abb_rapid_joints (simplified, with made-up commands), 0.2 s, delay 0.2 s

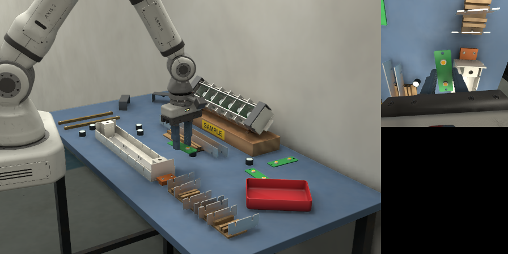R joints 10 31 122 0 27 60, 496 -72 91, 1 0 -100, -94 -35 -1, 31. Torso joints 532. Base. Camera 35 -1371 670, 33 87 -36, 94 -35 0
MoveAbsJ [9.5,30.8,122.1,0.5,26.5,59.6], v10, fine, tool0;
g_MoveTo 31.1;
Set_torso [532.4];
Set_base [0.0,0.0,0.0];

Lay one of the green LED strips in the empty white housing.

MoveAbsJ [1.8,27.5,135.6,0.4,16.5,74.7], v300, fine, tool0;
g_MoveTo 0.0;
Set_base [0.1,0.0,0.0];
